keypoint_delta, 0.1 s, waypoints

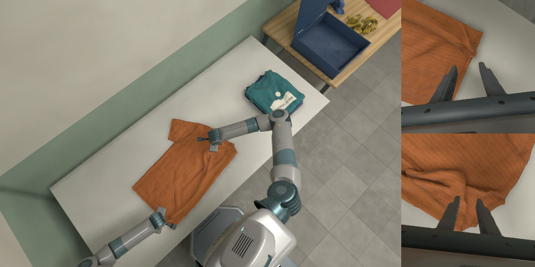R 73 1518 478, 1 99 11, 13 -11 99, 38. L -233 1524 41, -6 100 7, -22 5 -97, 51. Base. Camera 2425, -1 94 35, 100 1 0

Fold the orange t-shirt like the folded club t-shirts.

R497504505500499500499499500 L497502505499500501501500500 B578486502
